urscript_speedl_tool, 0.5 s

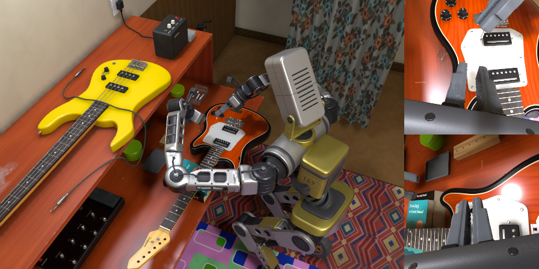R 39 1210 1261, -74 66 -12, 24 44 87, 5. L -36 1179 1199, 43 77 47, 73 1 -68, 14. Base. Camera 1368, -2 73 68, 100 3 0

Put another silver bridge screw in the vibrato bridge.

speedl(in_tool([-0.092, 0.105, -0.027, -0.77, -0.39, -0.16]), a=5) # right
rq_move(254) # right
speedl(in_tool([-0.001, 0.000, -0.050, 0.00, 0.00, 0.00]), a=5) # left
rq_move(223) # left
set_base([0.000, 0.000, 0.000])
